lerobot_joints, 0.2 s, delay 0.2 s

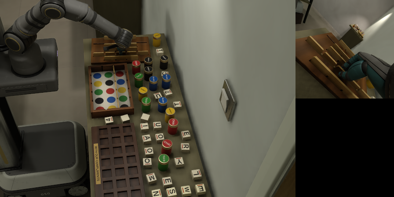R joints 30 37 25 101 34 53 -116, 472 53 30, 1 7 -100, 9 99 7, 0, tips 13 33 105, 17 45 106, 3 46 105. Torso joints 489. Base. Camera 338 -1231 1139, 14 66 -74, 98 -18 3
{"j1.pos": 29.8, "j2.pos": 37.0, "j3.pos": 25.2, "j4.pos": 101.0, "j5.pos": 33.7, "j6.pos": 52.5, "j7.pos": -116.4, "grip.pos": 0, "thumb_x.pos": 12.7, "thumb_y.pos": 32.6, "thumb_z.pos": 104.6, "index_x.pos": 17.5, "index_y.pos": 45.2, "index_z.pos": 105.9, "middle_x.pos": 3.0, "middle_y.pos": 45.9, "middle_z.pos": 105.4, "t1.pos": 488.7, "forward.pos": 0.0, "left.pos": 0.0, "turn_left.pos": 0.0}

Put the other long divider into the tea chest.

{"j1.pos": 30.0, "j2.pos": 35.4, "j3.pos": 25.4, "j4.pos": 101.0, "j5.pos": 33.7, "j6.pos": 53.7, "j7.pos": -115.5, "grip.pos": 0, "thumb_x.pos": 13.8, "thumb_y.pos": 40.0, "thumb_z.pos": 102.4, "index_x.pos": 16.9, "index_y.pos": 39.3, "index_z.pos": 103.9, "middle_x.pos": 4.0, "middle_y.pos": 43.0, "middle_z.pos": 104.4, "t1.pos": 488.7, "forward.pos": 0.2, "left.pos": 0.2, "turn_left.pos": 0.0}
